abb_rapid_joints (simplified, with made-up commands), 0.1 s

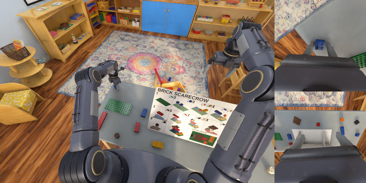R joints -6 43 -20 46 -6 89 -9, 601 -314 326, 0 0 -100, 0 -100 0, 110. L joints 14 72 2 43 -25 63 -42, 652 323 18, 0 1 -100, -65 -76 0, 45. Torso joints 500. Base. Camera 49 15 768, 61 12 -78, 20 -98 0
T_ROB_R: MoveAbsJ [-5.6,42.7,-20.0,46.1,-6.2,89.4,-9.1], v10, fine, tool0;
T_ROB_R: g_MoveTo 110.0;
T_ROB_L: MoveAbsJ [13.9,71.7,2.5,42.8,-25.1,62.8,-42.3], v10, fine, tool0;
T_ROB_L: g_MoveTo 45.2;
Set_torso [500.4];
Set_base [0.0,0.0,0.0];

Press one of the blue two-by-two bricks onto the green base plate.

T_ROB_L: MoveAbsJ [13.9,71.8,2.5,42.8,-25.1,62.8,-42.4], v10, fine, tool0;
Set_base [-0.1,-0.1,0.0];
